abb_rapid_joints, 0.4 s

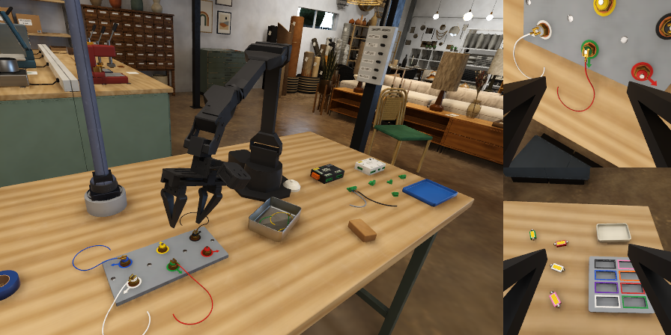R joints -23 -63 154 37 42 129, 283 -476 196, 82 9 -56, 16 -98 8, 66. L joints 55 2 112 1 46 75, 296 130 115, 19 -30 -94, -32 88 -34, 66. Camera 754 -23 470, -76 49 -43, 50 86 8
T_ROB_R: MoveAbsJ [-23.1,-62.9,154.3,36.6,42.4,128.6], vmax, fine, tool0;
T_ROB_R: g_MoveTo 66.0;
T_ROB_L: MoveAbsJ [54.7,1.6,112.1,1.3,45.7,74.8], vmax, fine, tool0;
T_ROB_L: g_MoveTo 66.0;

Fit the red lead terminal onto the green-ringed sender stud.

T_ROB_L: MoveAbsJ [54.8,0.9,112.5,1.1,46.0,74.9], vmax, fine, tool0;
T_ROB_L: g_MoveTo 65.9;
